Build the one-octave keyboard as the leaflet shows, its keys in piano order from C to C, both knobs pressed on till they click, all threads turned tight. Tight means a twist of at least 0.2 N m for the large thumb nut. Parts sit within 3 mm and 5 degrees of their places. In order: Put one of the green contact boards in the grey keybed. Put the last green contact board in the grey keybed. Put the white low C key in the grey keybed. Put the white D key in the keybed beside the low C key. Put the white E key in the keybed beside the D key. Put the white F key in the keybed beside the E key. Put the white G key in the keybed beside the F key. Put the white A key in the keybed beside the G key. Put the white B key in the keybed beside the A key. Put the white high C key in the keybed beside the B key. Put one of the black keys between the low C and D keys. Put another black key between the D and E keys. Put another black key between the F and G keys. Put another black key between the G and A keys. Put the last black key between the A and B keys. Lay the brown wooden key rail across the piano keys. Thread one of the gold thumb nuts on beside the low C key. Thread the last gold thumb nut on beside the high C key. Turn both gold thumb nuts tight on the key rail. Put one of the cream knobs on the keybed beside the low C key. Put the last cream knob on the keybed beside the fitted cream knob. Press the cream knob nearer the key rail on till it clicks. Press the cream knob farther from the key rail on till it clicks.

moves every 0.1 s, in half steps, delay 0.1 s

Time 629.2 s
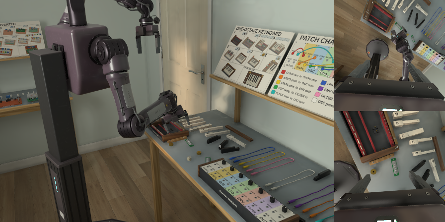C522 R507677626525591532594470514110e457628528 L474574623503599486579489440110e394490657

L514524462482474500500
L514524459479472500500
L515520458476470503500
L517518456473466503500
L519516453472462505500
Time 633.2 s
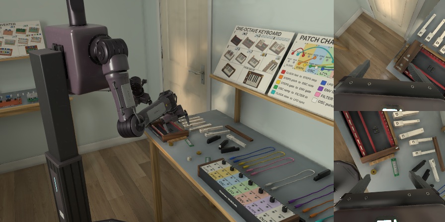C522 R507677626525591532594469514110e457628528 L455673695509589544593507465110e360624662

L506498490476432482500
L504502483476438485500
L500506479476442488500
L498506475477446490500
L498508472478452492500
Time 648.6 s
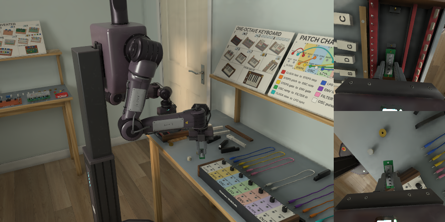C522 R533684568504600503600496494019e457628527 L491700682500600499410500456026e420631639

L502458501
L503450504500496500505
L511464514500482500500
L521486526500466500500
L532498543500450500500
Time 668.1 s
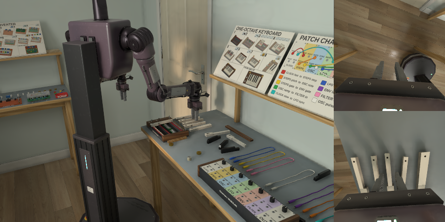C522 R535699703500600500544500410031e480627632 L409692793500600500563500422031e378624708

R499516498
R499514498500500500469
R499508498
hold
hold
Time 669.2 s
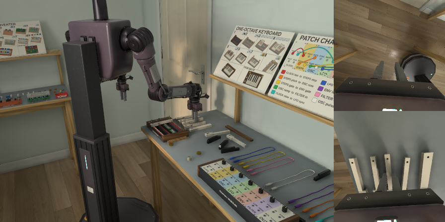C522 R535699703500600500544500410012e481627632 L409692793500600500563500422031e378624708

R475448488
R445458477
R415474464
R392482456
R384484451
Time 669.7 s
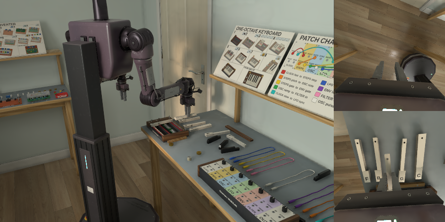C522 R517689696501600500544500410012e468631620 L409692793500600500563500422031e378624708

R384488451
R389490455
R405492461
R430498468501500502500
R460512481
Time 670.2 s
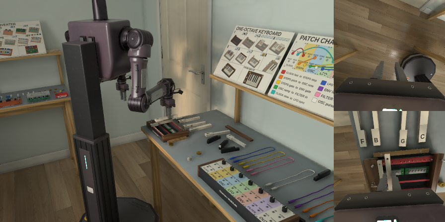C522 R490687685500600500544500410012e458629600 L409692792500600500563500422031e378624709

R485522493
R496518498
R499510498
R501506497
R501504497
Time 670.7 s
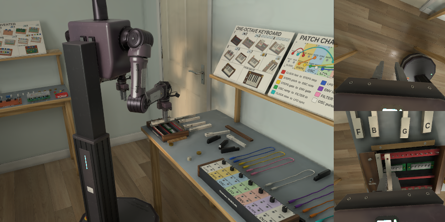C522 R488691684500600500543500410012e458629598 L409692793500600500563500422031e378624709

hold
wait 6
R501500497
R501502497
R501504497
R501506497
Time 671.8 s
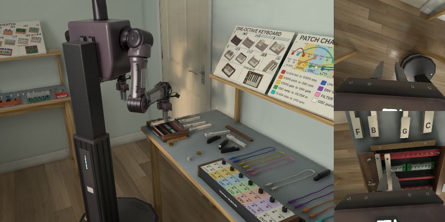C522 R488692684500600500544500410012e458629598 L409692793500600500563500422031e378624709

R501506497
R501506497
R499508498
R499508498
R499510498
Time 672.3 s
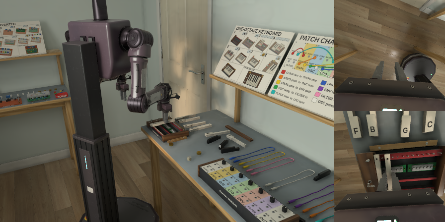C522 R488694684500600500543500410012e458629598 L409692793500600500563500422031e378624709

R499512498
R501508497
R501502497
hold
hold
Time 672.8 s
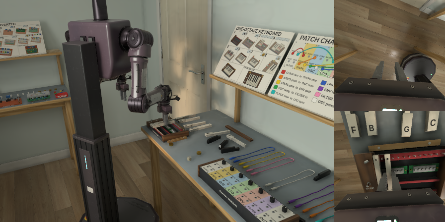C522 R488696684500600500544500410012e458629598 L409692793500600500563500422031e378624709

R499500498500502500510
R499500498500502500505
R501498497500500500500
hold
hold
R499500498
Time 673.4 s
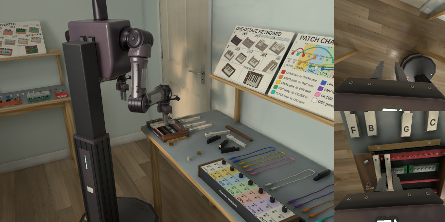C522 R488696684500600500543500410017e459629598 L409692793500600500563500422031e378624709

R499492498
R499478498
R511470495500500500514
R530472487500502500500
R556482479500504500500
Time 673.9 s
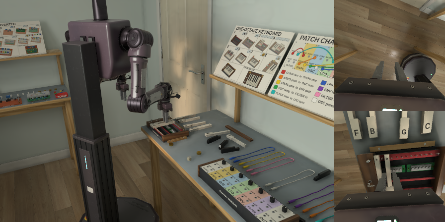C522 R491691683500600500542500409017e457629599 L409692793500600500563500422031e378624709

R586496470500504500500
R607504461500506500500
R616506457500508500500
R620506456499508498500
R620506456499506498500
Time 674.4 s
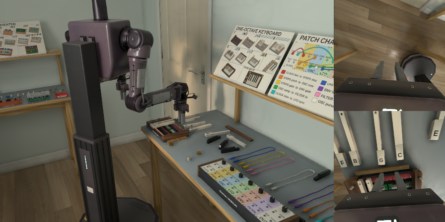C522 R517691674499600500537500407031e455630606 L409692793500600500563500422031e378624709

R622506455499506498500
R622506455500508500500
R622504455500508500500
R620504456501508497500
R610504458501506497500
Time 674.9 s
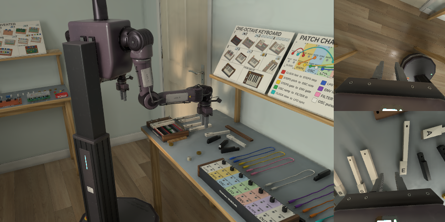C522 R550693662499600500531500405031e470631618 L409692793500600500563500422031e378624709

R591504467499506498500
R562510477
R530518487
R508518494
hold
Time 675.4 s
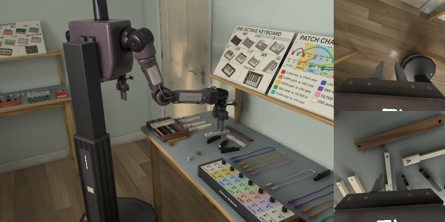C522 R569698656500600500528500404031e487627621 L409692792500600500563500422031e378624708

hold
hold
hold
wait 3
R496498501
hold
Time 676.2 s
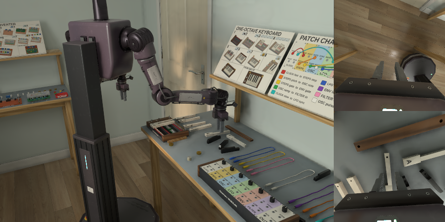C522 R568698656500600500528500404031e486627621 L409692792500600500563500422031e378624709

hold
hold
R498506501
R498516501502500499500
R498520501
R499516498500500500469
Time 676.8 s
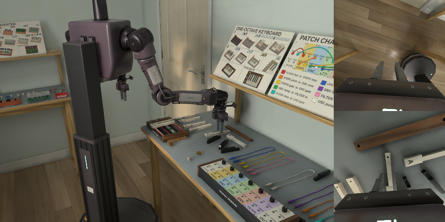C522 R568700657500600500528500404031e487627621 L409692792500600500563500422031e378624709

R499508498
R499502498
hold
hold
hold
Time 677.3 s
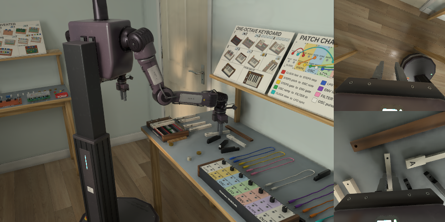C522 R568702657500600500528500404012e487627621 L409692792500600500563500422031e378624709

R499496498
R499486498
R497474499
R493460500
R483450504
R459462511500498500500
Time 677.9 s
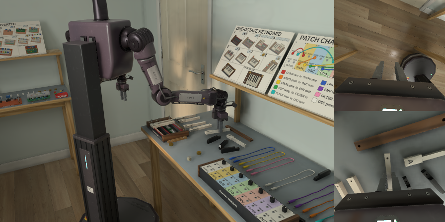C522 R568696657500600500528500404012e484628621 L409692792500600500563500422031e378624709

R434480516500496500500
R409480523503494498500
R398468529504494495500
R394462529504494495500
R393464528502492496500
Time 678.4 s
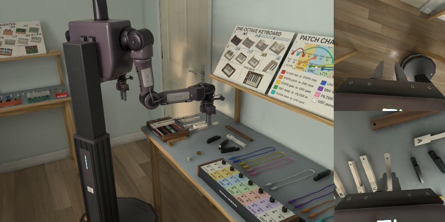C522 R546687663503600502532501405012e464631615 L409692792500600500563500422031e378624709

R391482529500492500500
R388500531499494506500
R387508529497494507500
R388508528497492507500
R390508527498492504500
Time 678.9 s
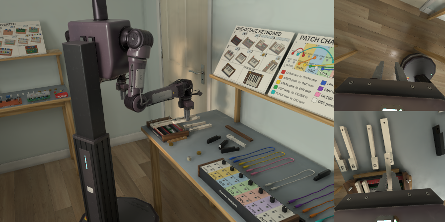C522 R515685671502600501538500408012e452629603 L409692793500600500563500422031e378624709

R396506525498494501500
R414506520501496502500
R437510514501496502500
R467516508
R489522502
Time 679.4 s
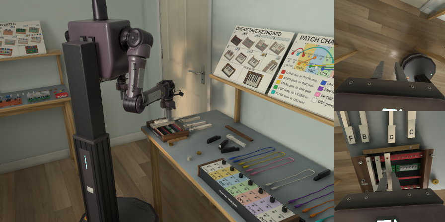C522 R491687677501600500543500410012e455628594 L409692792500600500563500422031e378624709

R500516500
R502508499
R501504497
R499504498
hold
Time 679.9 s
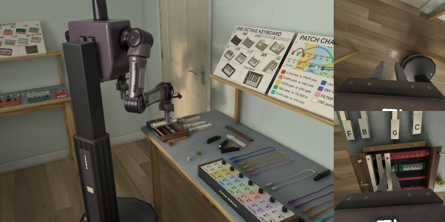C522 R491691678500600501543500410012e455628594 L409692793500600500563500422031e378624709

hold
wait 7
R502500496
hold
hold
hold
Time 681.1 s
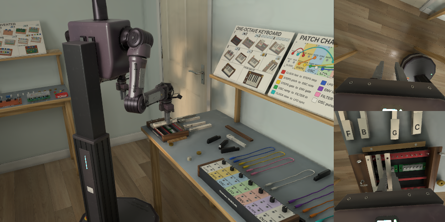C522 R491691678500600500543500410012e455628594 L409692793500600500563500422031e378624709

R498500494
R497502492500498500500
R498504494
R499508496
R501508497
R500506500
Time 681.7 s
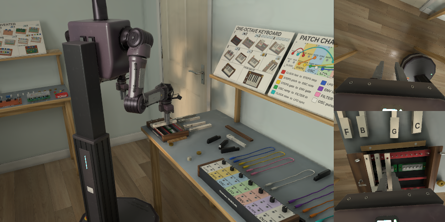C522 R491693677500600500544500410012e455628594 L409692792500600500563500422031e378624709

R500506500
R501508497
R501512497
R499514498500502500500
hold
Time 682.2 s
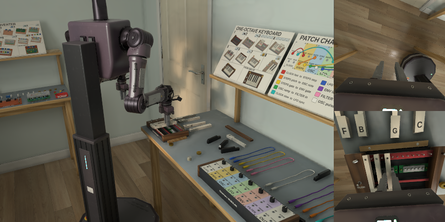C522 R491695677500600500543500410012e455628594 L409692793500600500563500422031e378624709

R501502497
hold
hold
R501500497500500500510
R501500497500500500505
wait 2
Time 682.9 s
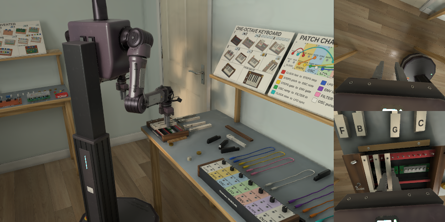C522 R491696677500600500543500410012e456628594 L409692793500600500563500422031e378624709

hold
hold
hold
hold
R499492498
R499482498
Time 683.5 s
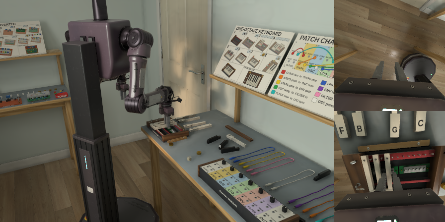C522 R491696677500600500543500410017e456628594 L409692793500600500563500422031e378624709

R503472505
R510464515
R524466535500500500514
R540474558
R548482569498502501500
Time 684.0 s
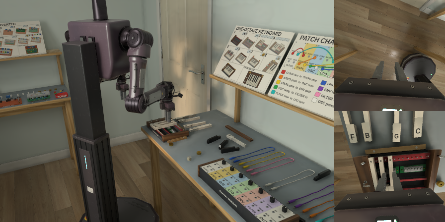C522 R495688683500600501543500410017e458630603 L409692792500600500563500422031e378624709

R544490567
R543502565
R546514570
R553520580
R556524585502502499500
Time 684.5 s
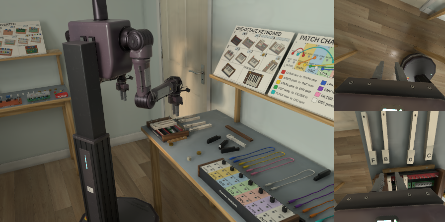C522 R506689701500600499542499409031e466631620 L409692793500600500563500422031e378624709

R553524580
R544524564
R530522540
R513522515
R501518502
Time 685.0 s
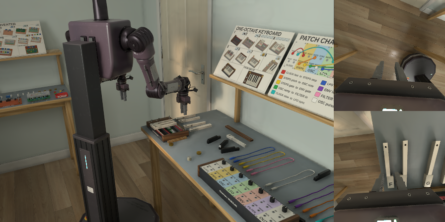C522 R519696721500600499542499409031e479625641 L409692793500600500563500422031e378624708

hold
hold
hold
hold
hold
R499504496501502502500
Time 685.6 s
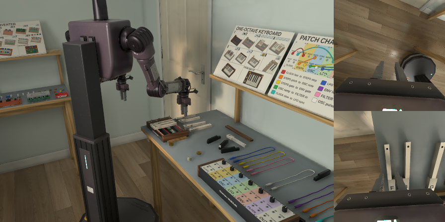C522 R519698721500600500542500409031e479625642 L409692793500600500563500422031e378624708

R498510497
R498512497
R499510498500500500469
R499506498
hold
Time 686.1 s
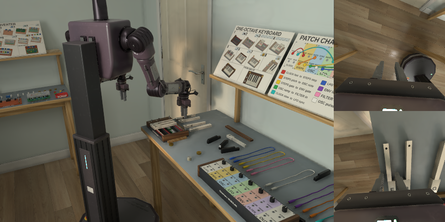C522 R519701721499600500541500409028e479624642 L409692793500600500563500422031e378624708

hold
R501498497
hold
R501496497
R501486497
R499472496
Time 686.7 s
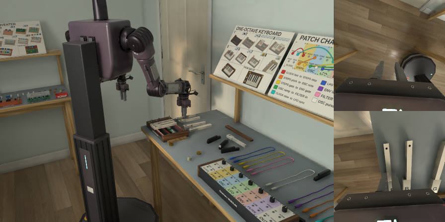C522 R519701721499600500541500409011e479625642 L409692793500600500563500422031e378624708

R495454489
R488440479
R472434456
R457440430
R444458412498498501500
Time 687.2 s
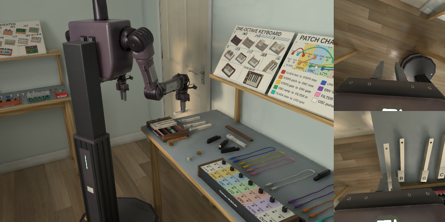C522 R515686714500600501541501409011e472629631 L409692793500600500563500422031e378624708

R439476404
R437494398500498500500
R436506396
R437512398498498501500
R440514403
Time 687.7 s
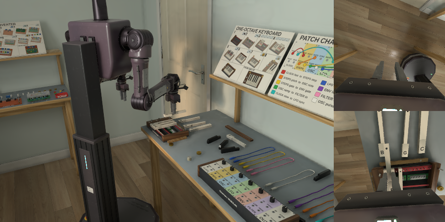C522 R500682690500600501542501409011e460631608 L409692792500600500563500422031e378624709

R450514420
R461514440
R479518466
R493524486
R499520496
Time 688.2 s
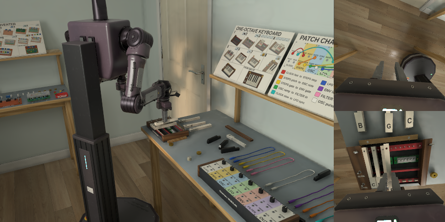C522 R487687671499600500543500410011e452625588 L409692792500600500563500422031e378624709

R501510497
R499504498
R499502498
hold
R501500497
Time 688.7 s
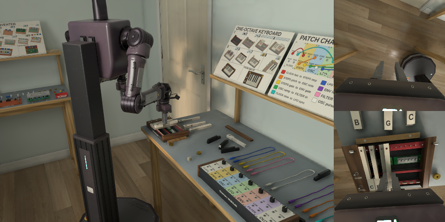C522 R487690671499600500543500410011e452625588 L409692793500600500563500422031e378624709

hold
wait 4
R499502498500498500500
R497504499500496500500
R499504498
R501506497
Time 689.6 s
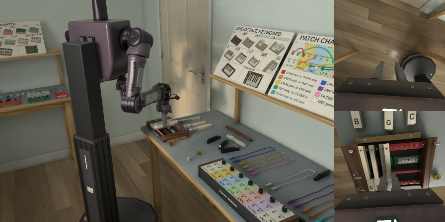C522 R487690671499600500544500410011e452625588 L409692793500600500563500422031e378624709

R501506497
R499506498
R499508498
R499508498
R499510498500500500500
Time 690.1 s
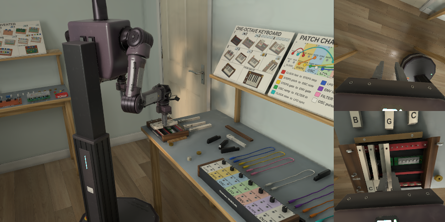C522 R487693671500600500544500410011e453625588 L409692793500600500563500422031e378624709

R499510498
R499506498
hold
hold
R499502498500500500510
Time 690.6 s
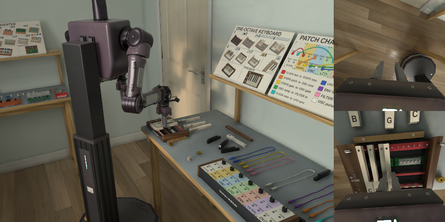C522 R487694672500600500544500410011e453625589 L409692792500600500563500422031e378624709

R499502498500500500505
hold
hold
R499500498
R499490498
R506480501500502500514
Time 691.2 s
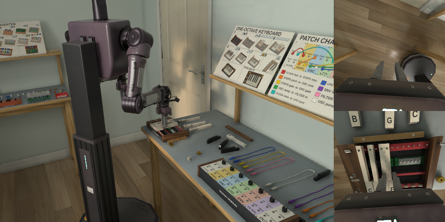C522 R487694671500600500544500410016e453625588 L409692792500600500563500422031e378624709

R526480509
R550488516500502500500
R577498527500504500500
R595504536500506500500
R605508540500506500500
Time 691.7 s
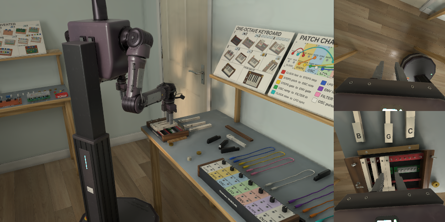C522 R498691676500600500542500409030e453628597 L408692792500600500563500422031e378624709

R610508541500506500500
R609508539500506500500
R604510538501506497500
R589510531501506497500
R569512523
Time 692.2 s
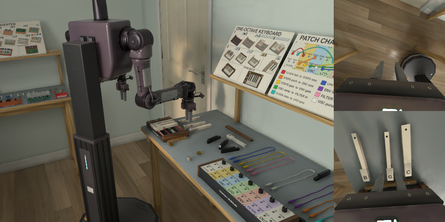C522 R527694688499600500537500407030e468631619 L409692793500600500563500422031e378624709

R538516513
R514520503
R501514497500502500500
hold
hold
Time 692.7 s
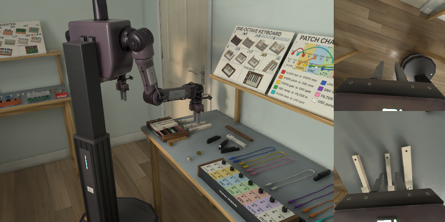C522 R537698691499600500535500406030e476629626 L409692792500600500563500422031e378624708

hold
hold
hold
R499506498501498497500
R498514501
R499516498
